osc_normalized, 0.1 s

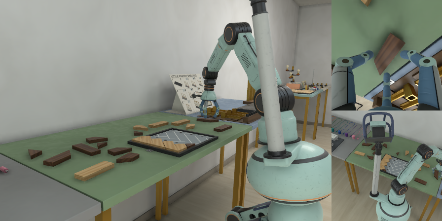R 406 -273 837, -1 4 -100, 20 -98 -4, 70, tips 0 -43 147, 37 22 146, -37 22 146. Base. Camera -335 1126 1130, 59 -79 -17, -80 -61 2

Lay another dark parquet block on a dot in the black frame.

[0.003, -0.004, -0.004, 0.000, 0.000, 0.000, 0.02, 0.000, 0.000, 0.000, 0.000, 0.000, 0.000, 0.000, 0.000, 0.000, 0.000, 0.000, 0.000]
